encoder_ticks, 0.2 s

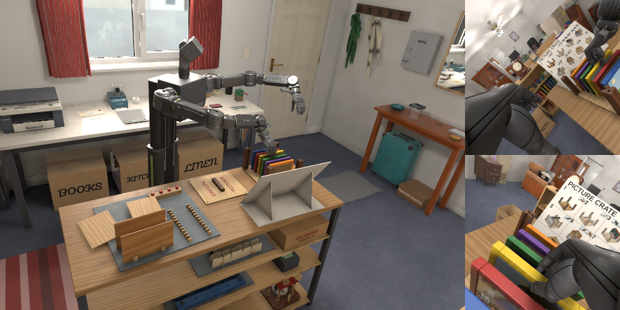R joints 82 -7 -97 58 46 -73 103, 628 107 150, 10 17 -98, 91 -41 2, 9, tips 13 28 104, 17 50 105, 4 50 105, -11 49 102, -23 48 92. L joints 98 59 -93 52 131 -66 -59, 623 425 315, 15 -15 -98, -69 69 -21, 81, tips 13 10 103, 18 -89 104, 3 -90 105, -11 -90 102, -24 -88 86. Torso joints 825. Base. Camera 1238 -1546 1079, -41 77 -48, 86 51 9
2977,1973,939,2708,2574,1217,3223,9,13,28,104,17,50,105,4,50,105,-11,49,102,-23,48,92,3159,2724,993,2643,3542,1295,1373,81,13,10,103,18,-89,104,3,-90,105,-11,-90,102,-24,-88,86,825,0,0,2048

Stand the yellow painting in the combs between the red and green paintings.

2982,1977,941,2717,2576,1212,3224,0,12,43,99,17,43,103,3,46,104,-10,48,101,-23,48,91,3159,2724,993,2645,3542,1295,1373,81,13,10,103,18,-89,104,3,-90,105,-11,-90,102,-24,-88,86,825,0,0,2048
